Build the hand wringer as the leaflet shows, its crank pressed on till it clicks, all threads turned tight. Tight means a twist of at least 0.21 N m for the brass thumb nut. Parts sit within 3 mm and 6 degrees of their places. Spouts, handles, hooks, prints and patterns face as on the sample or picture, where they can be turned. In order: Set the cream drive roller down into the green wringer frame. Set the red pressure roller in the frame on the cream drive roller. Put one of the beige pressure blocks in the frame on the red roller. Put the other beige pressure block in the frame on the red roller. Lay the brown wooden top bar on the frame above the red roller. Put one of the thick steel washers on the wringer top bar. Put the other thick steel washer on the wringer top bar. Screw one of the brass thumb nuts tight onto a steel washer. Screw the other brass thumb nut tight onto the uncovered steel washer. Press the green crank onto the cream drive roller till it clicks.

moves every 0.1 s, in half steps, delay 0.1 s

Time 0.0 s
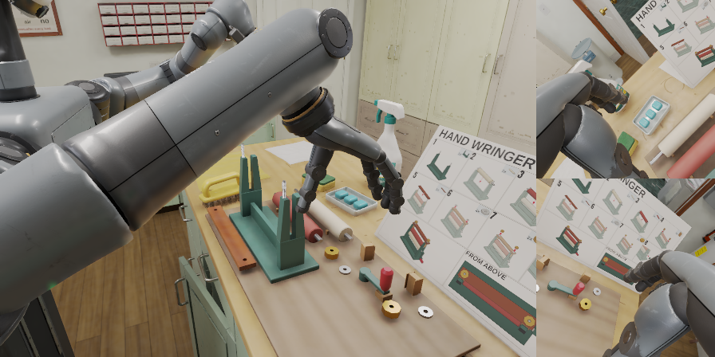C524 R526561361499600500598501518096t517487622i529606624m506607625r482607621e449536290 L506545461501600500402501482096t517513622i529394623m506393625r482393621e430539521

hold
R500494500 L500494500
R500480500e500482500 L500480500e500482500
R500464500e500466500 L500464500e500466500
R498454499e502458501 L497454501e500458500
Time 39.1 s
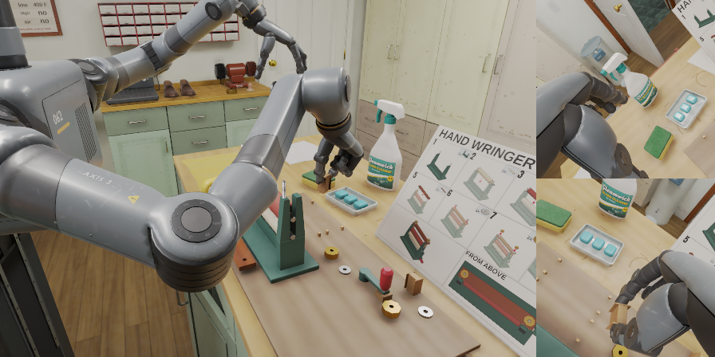C524 R529579425469595507580523556008t516530623i525564624m506545564r487542557e478558335 L508533489501600500402501482096t517513622i529394623m506393625r482393621e414526528

R427464559501444503500
R425476558502444501500
R425484558502442501500
R426488557502442501500t504512497m500500499r500501499
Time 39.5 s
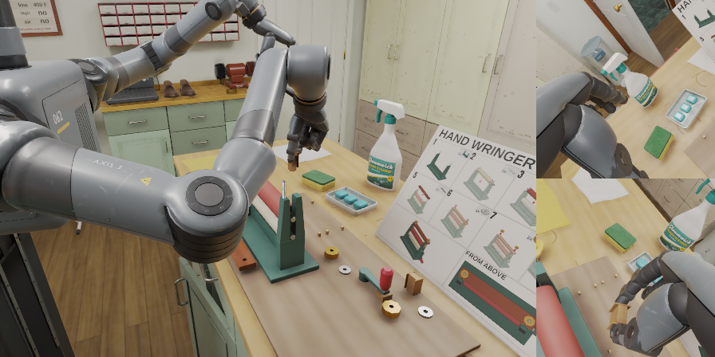C524 R513572438468595494549522584008t516530623i525564624m506545564r487542557e481554344 L508533489501600500402501482096t517513622i529394623m506393625r482393621e414526528

R425488558504444502500
R425488558504444502500
R432490553502448501500
R440492545502456501500
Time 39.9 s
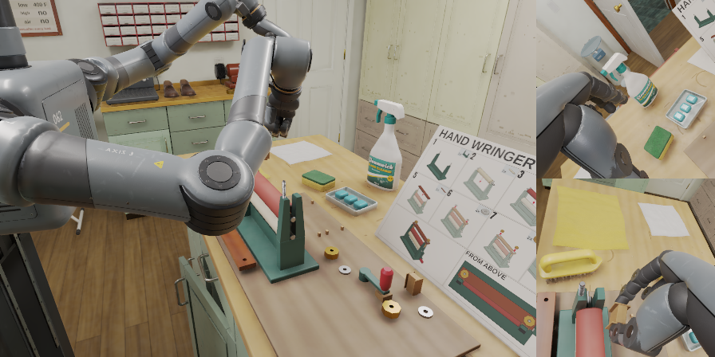C524 R497569450472595483509520597008t517529623i525564624m506545563r486543556e482552355 L508533489501600500402501482096t517513622i529394623m506393625r482393621e414526528

R457494531502470501500
R477496516500482500500
R490496507500492500500
R495498502
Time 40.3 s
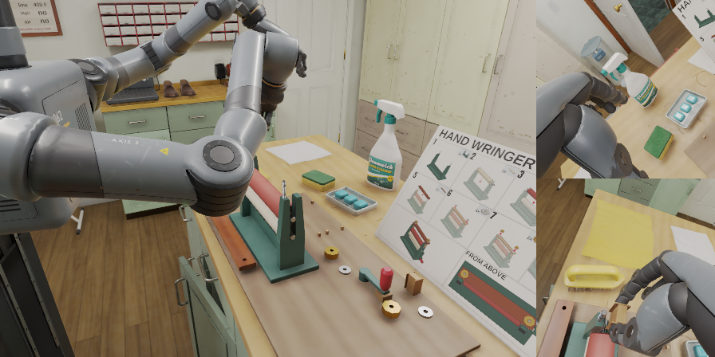C524 R489568456476595478489520597008t517529623i525564624m506545563r486543556e481550364 L508533489501600500402501482096t517513622i529394623m506393625r482393621e414526528

R497500501502500501500
R500500500
R500500500500500500500
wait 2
R501502498501498498500
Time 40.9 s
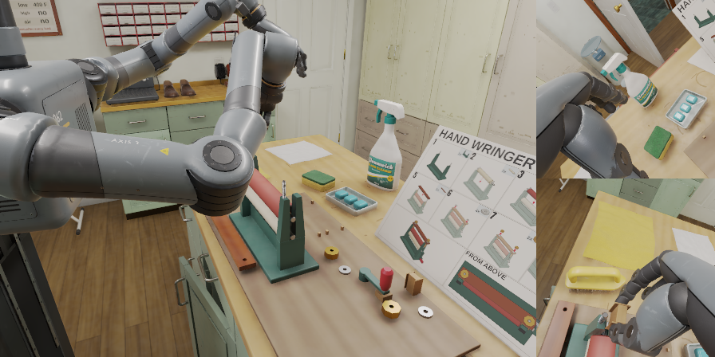C524 R489568456476595479489519597008t517529623i525564624m506545563r486543556e481550365 L508533489501600500402501482096t517513622i529394623m506393625r482393621e414526528

R499506497503496499500
R499508497503494497500
R498510499503494497500
R498512499
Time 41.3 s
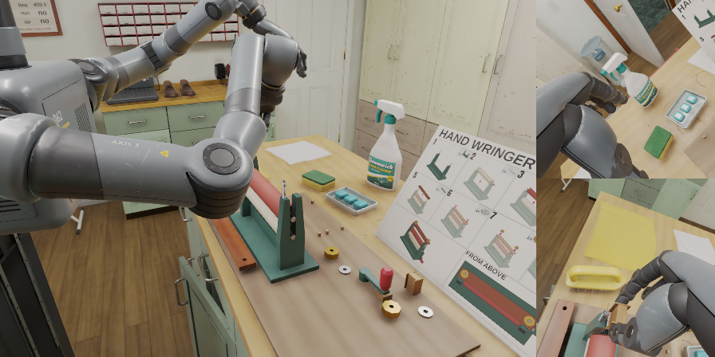C524 R489569456479596480486518597008t517529623i525564624m506545563r486543556e481552364 L508533489501600500402501482096t517513622i529394623m506393625r482393621e414526528

R498512499
R498512499
R498516499
R501520498502500501500
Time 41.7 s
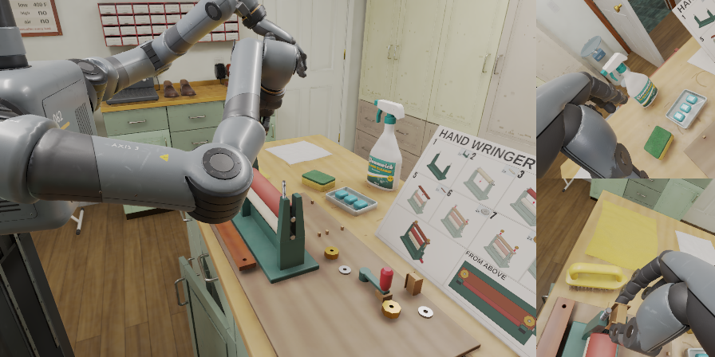C524 R488572456479596480485517597008t517529623i525564624m506545563r486543556e481553363 L508533489501600500402501482096t517513622i529394623m506393625r482393621e414526528

R501522498504500502500
R500522500504500500500
R500520500
R500518500502500501500
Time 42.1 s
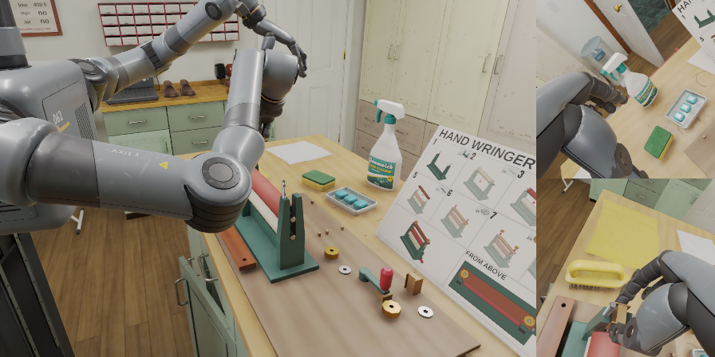C524 R488577456479596482485515598008t517529623i525564624m506545563r486543556e480556362 L508533489501600500402501482096t517513622i529394623m506393625r482393621e414526528

R500516500500500500500
R500514500496500498500
R499510502495500498500
hold
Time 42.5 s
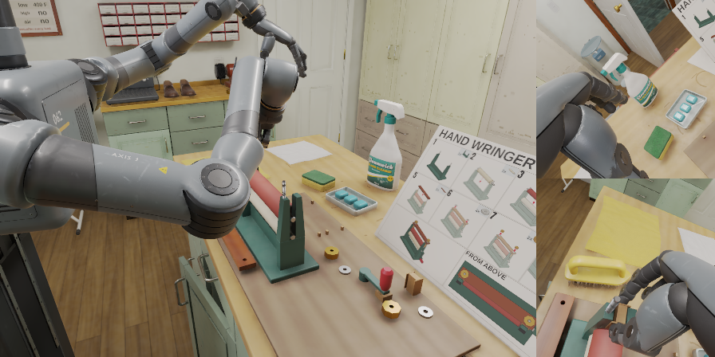C524 R488580456479596481485516598008t517529623i525564624m506545563r486543556e479558361 L508533489501600500402501482096t517513622i529394623m506393625r482393621e414526528

R500502500
hold
hold
hold
hold
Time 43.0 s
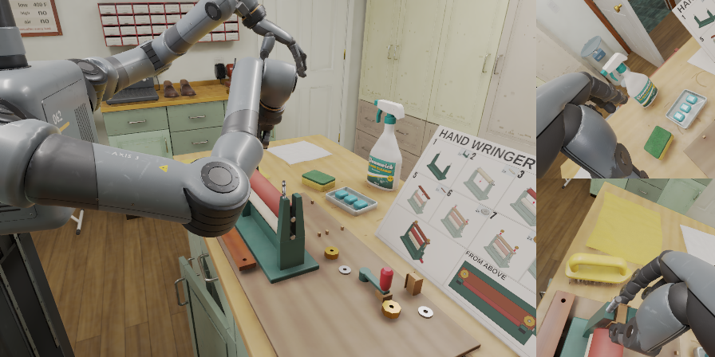C524 R488581456480596480485517597009t517529623i525564624m506545563r486543556e479557362 L508533489501600500402501482096t517513622i529394623m506393625r482393621e414526528

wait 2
R501502498t501506499i499494499
R501504498t500499500i500499500
R500502500i500501500
Rt500499500i500501500
Rt500498500i500502500
R500498500t500497500i500503500
R500486500t500491500i501509500m500499504r500498504
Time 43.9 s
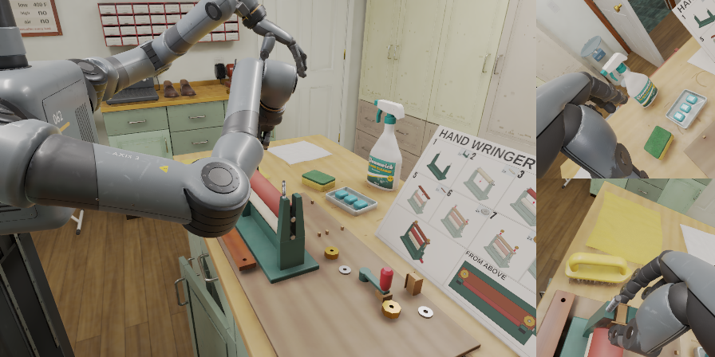C524 R489581456479596480485517597012t517527623i525566625m506545563r486543556e479557362 L508533489501600500402501482096t517513622i529394623m506393625r482393621e414526528

R501470498t500489500i501510500m500498507r500499505
R508450493m500499509r500499505
R519442482502500496500r500499506
R543474458505500494500m500501504
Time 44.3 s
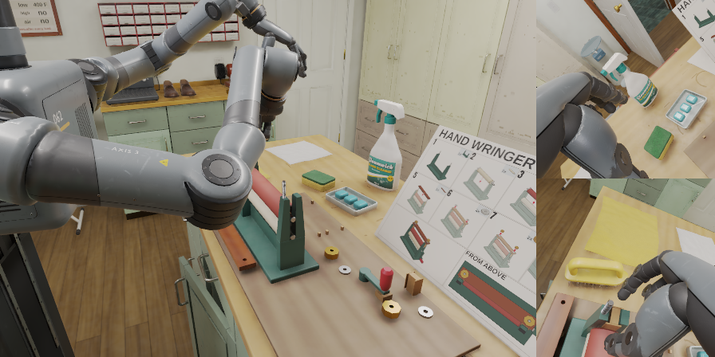C524 R490573455480596480485517597027t517516623i526576625m506543571r487542561e480555362 L508533489501600500402501482096t517513622i529394623m506393625r482393621e414526528

R566512436507500490500m500501503r500499504
R578534425508500488500
R578536425508502486500m500500501
R577538427508502488500
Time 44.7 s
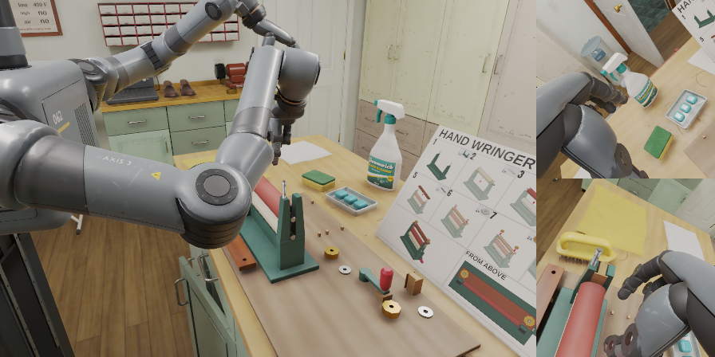C524 R504576442488598485487513598029t517515623i526577625m506544575r487540566e481556352 L508533489501600500402501482096t517513622i529394623m506393625r482393621e414526528

R576536429508500488500
R577536427508500486500
R577536427508500486500
R577536427508500488500
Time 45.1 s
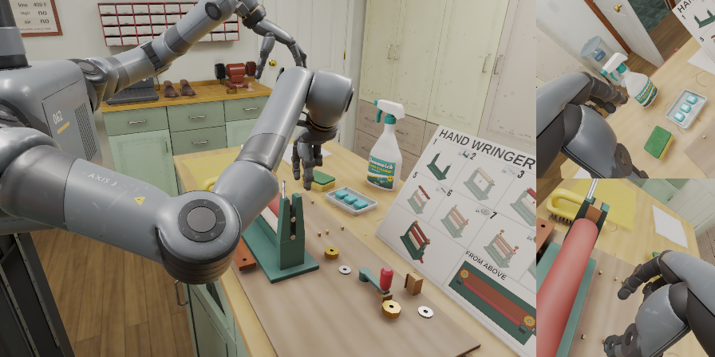C524 R521584426497600492488508599029t517515623i526577625m506544575r487540566e478560340 L508533489501600500402501482096t517513622i529394623m506393625r482393621e414526528

R577536427508500488500
R577536427508500486500e491502467
R576538429508500486500
R577536427508502486500
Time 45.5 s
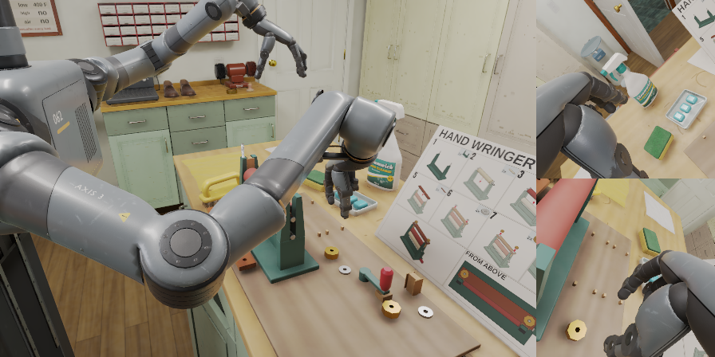C524 R538592410507600498489503599029t517515623i526577625m506544575r487540566e476561332 L508533489501600500402501482096t517513622i529394623m506393625r482393621e414526528

R577536427508502488500
R577536427508500488500
R576536429508500486500
R572534434506500487500
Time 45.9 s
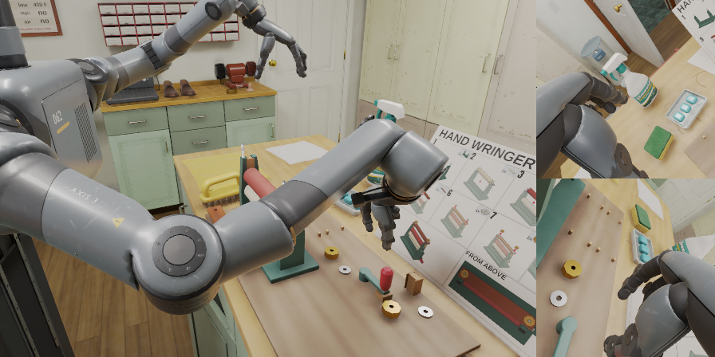C524 R555600394516599505489497599029t517515623i526577625m506544575r487540566e475562330 L508533489501600500402501482096t517513622i529394623m506393625r482393621e414526528

R561530442505500489500
R542520460504500491500
R526512477
R514504489
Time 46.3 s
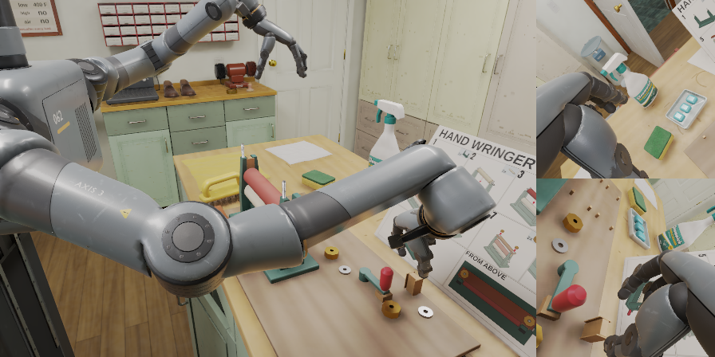C524 R567606383522597509489494599029t517515623i526577625m506544575r487540566e477559334 L508533489501600500402501482096t517513622i529394623m506393625r482393621e414526528

R504500495501500498500
hold
hold
hold
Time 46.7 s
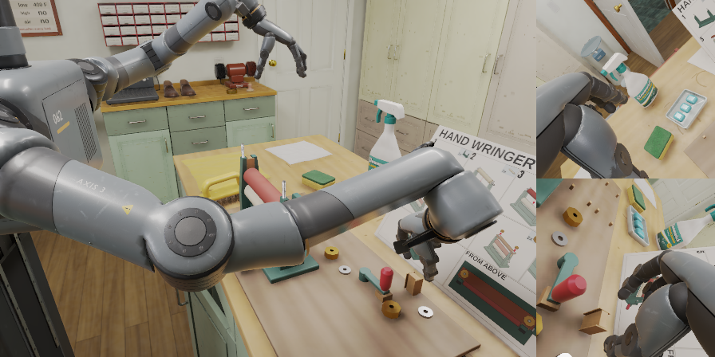C524 R568606382523597509489493599029t517515623i526577625m506544575r487540566e478559335 L508533489501600500402501482096t517513622i529394623m506393625r482393621e414526528

hold
R499510502t500503500i500498500
R497522501t500505500i500495500
R497530501t500505500
R497530501t500504500i500496500
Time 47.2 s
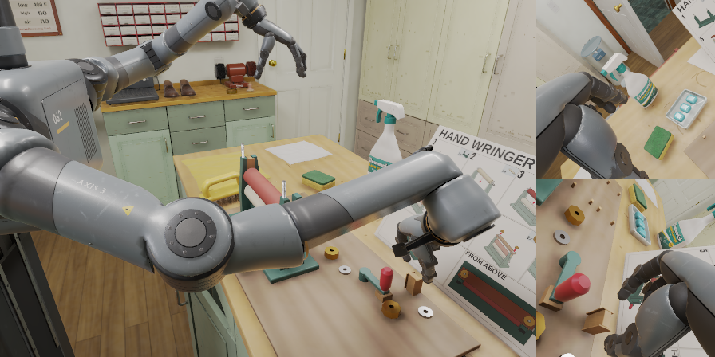C524 R568609382523597509489493599025t517517623i526575625m506544575r487540566e477559335 L508533489501600500402501482096t517513622i529394623m506393625r482393621e414526528

R500528500t500504500i500496500
R500522500i500496500
R499510502t500504500i500496500
Rt500504500i500496500
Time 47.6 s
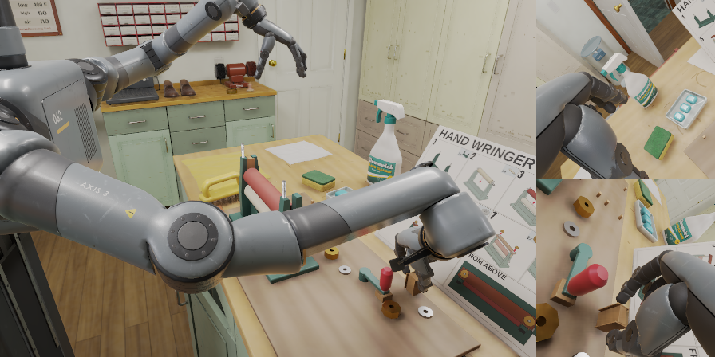C524 R567615382523597509489493599018t517522624i526569625m506544575r487540566e477561337 L508533489501600500402501482096t517513622i529394623m506393625r482393621e414526528

Rt500504500i500496500
Rt500504500i500496500
Rt500504500i500496500
Rt500504500i500495500
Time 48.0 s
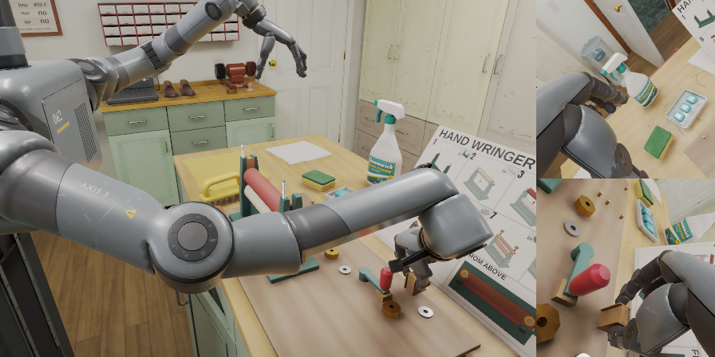C524 R567615382523597509489493599011t517527624i525564625m506544575r487540566e477561337 L508533489501600500402501482096t517513622i529394623m506393625r482393621e414526528

Rt500503499i500496499
Rt501508498i500492497m500500497r500500498
Rt501513496i499488495r500500497
Ri499489496m500500497
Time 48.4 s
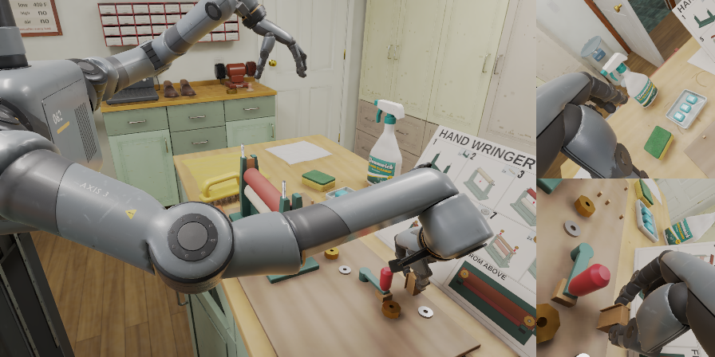C524 R567615382523597509489493599009t517527624i525563625m506544574r487540566e477561337 L508533489501600500402501482096t517513622i529394623m506393625r482393621e414526528

R500498500t502513496i499488496m500500497r500500497
R500488500t503512497m500500497r500500497
R497474501m500500497
R488450503m500500497r500500497
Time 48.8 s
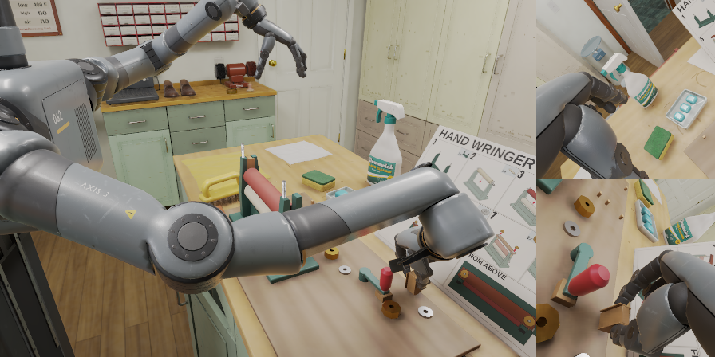C524 R567614382523597509489493599008t515529623i525562624m506544570r487540562e477561337 L508533489501600500402501482096t517513622i529394623m506393625r482393621e414526528

R473432507e486498452
R455420513m500500497r500501497e482498442
R444414517
R441412519t504512497m500500497
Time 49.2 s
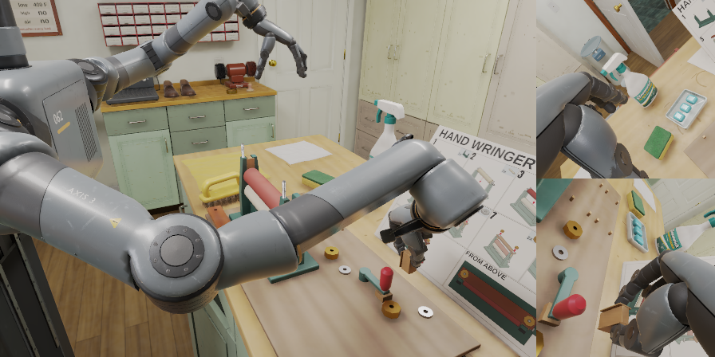C524 R562601384524597509489494599008t516529623i525562624m506544566r487541559e474561328 L508533489501600500402500482096t517513622i529394623m506393625r482393621e414526528

R438414520m500501498r500501499
R433420522
R426430524
R418440527
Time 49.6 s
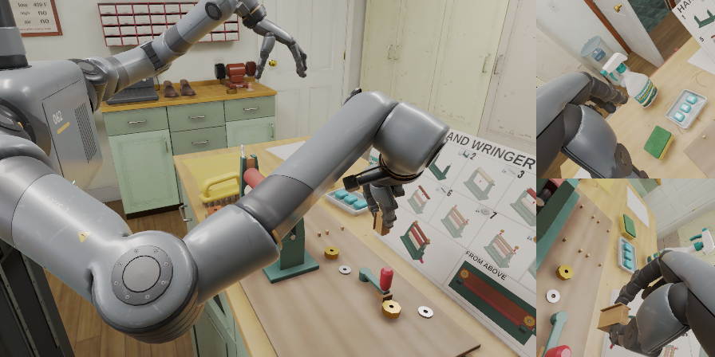C524 R549582389524597508489494599009t517528623i525562624m506545564r487542557e471560318 L508533489501600500402500482096t517513622i529394623m506393625r482393621e414526528

R410454530501498503500
R405466532
R403476531
R410482530e480502476
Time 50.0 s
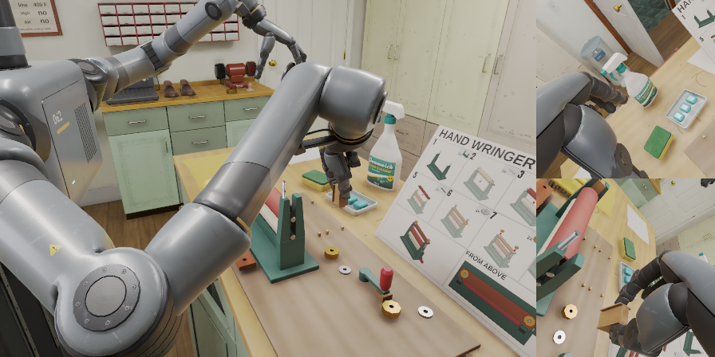C524 R529572395523597509488494599009t517528623i525562624m506545563r487542557e466560311 L508533489501600500402501482096t517513622i529394623m506393625r482393621e414526528

R420484526e485498480
R443490518
R469496510
R487498505
